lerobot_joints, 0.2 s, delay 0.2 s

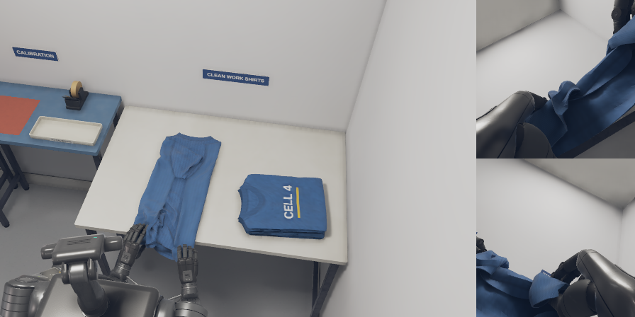R joints -1 12 -33 70 25 52 -13, 454 -88 807, 93 27 -24, 23 6 97, 0, tips 18 43 122, 23 59 126, 4 57 125, -13 52 122, -28 54 109. L joints 37 10 -111 36 -81 -85 163, 517 83 760, 94 -26 -23, -23 6 -97, 93, tips 15 5 125, 21 -104 125, 4 -102 125, -13 -99 121, -28 -99 105. Torso joints 350. Base. Camera -436 -375 2444, 65 6 -76, 14 -99 4
{"right_j1.pos": -0.5, "right_j2.pos": 12.4, "right_j3.pos": -32.6, "right_j4.pos": 69.9, "right_j5.pos": 25.1, "right_j6.pos": 51.9, "right_j7.pos": -13.4, "right_grip.pos": 0, "right_thumb_x.pos": 18.0, "right_thumb_y.pos": 43.2, "right_thumb_z.pos": 122.1, "right_index_x.pos": 22.8, "right_index_y.pos": 58.6, "right_index_z.pos": 125.7, "right_middle_x.pos": 3.7, "right_middle_y.pos": 57.4, "right_middle_z.pos": 125.2, "right_ring_x.pos": -12.8, "right_ring_y.pos": 52.2, "right_ring_z.pos": 122.1, "right_little_x.pos": -28.0, "right_little_y.pos": 53.6, "right_little_z.pos": 109.3, "left_j1.pos": 36.6, "left_j2.pos": 9.8, "left_j3.pos": -111.0, "left_j4.pos": 35.9, "left_j5.pos": -81.0, "left_j6.pos": -85.5, "left_j7.pos": 163.0, "left_grip.pos": 96, "left_thumb_x.pos": 15.2, "left_thumb_y.pos": 4.8, "left_thumb_z.pos": 124.5, "left_index_x.pos": 20.9, "left_index_y.pos": -103.9, "left_index_z.pos": 124.8, "left_middle_x.pos": 4.0, "left_middle_y.pos": -101.6, "left_middle_z.pos": 124.9, "left_ring_x.pos": -12.7, "left_ring_y.pos": -99.2, "left_ring_z.pos": 121.1, "left_little_x.pos": -27.8, "left_little_y.pos": -98.6, "left_little_z.pos": 105.1, "t1.pos": 349.8, "forward.pos": 0.0, "left.pos": 0.0, "turn_left.pos": 0.0}

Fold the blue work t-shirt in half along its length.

{"right_j1.pos": -0.5, "right_j2.pos": 12.3, "right_j3.pos": -32.6, "right_j4.pos": 69.9, "right_j5.pos": 25.1, "right_j6.pos": 51.9, "right_j7.pos": -13.4, "right_grip.pos": 0, "right_thumb_x.pos": 18.2, "right_thumb_y.pos": 65.5, "right_thumb_z.pos": 110.5, "right_index_x.pos": 20.3, "right_index_y.pos": 40.8, "right_index_z.pos": 118.5, "right_middle_x.pos": 4.4, "right_middle_y.pos": 48.5, "right_middle_z.pos": 121.1, "right_ring_x.pos": -12.8, "right_ring_y.pos": 51.8, "right_ring_z.pos": 122.0, "right_little_x.pos": -27.9, "right_little_y.pos": 54.4, "right_little_z.pos": 109.3, "left_j1.pos": 35.7, "left_j2.pos": 6.8, "left_j3.pos": -110.9, "left_j4.pos": 29.5, "left_j5.pos": -81.7, "left_j6.pos": -86.7, "left_j7.pos": 166.1, "left_grip.pos": 90, "left_thumb_x.pos": 15.2, "left_thumb_y.pos": 0.8, "left_thumb_z.pos": 124.2, "left_index_x.pos": 21.1, "left_index_y.pos": -104.2, "left_index_z.pos": 125.1, "left_middle_x.pos": 4.0, "left_middle_y.pos": -95.9, "left_middle_z.pos": 125.1, "left_ring_x.pos": -12.7, "left_ring_y.pos": -93.1, "left_ring_z.pos": 122.1, "left_little_x.pos": -28.0, "left_little_y.pos": -97.8, "left_little_z.pos": 106.1, "t1.pos": 349.7, "forward.pos": 0.2, "left.pos": 0.0, "turn_left.pos": 0.0}
